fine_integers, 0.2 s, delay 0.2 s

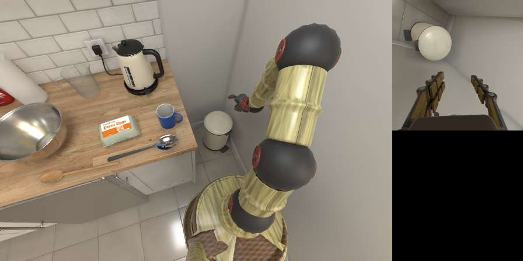R 602 -256 775, 66 -8 -75, 69 45 57, 66. Camera 40 168 1573, 48 -15 -87, -30 -95 0
60212,-25600,77539,13233,20650,4009,6631

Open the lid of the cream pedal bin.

59656,-25223,67421,13704,19555,4798,6630
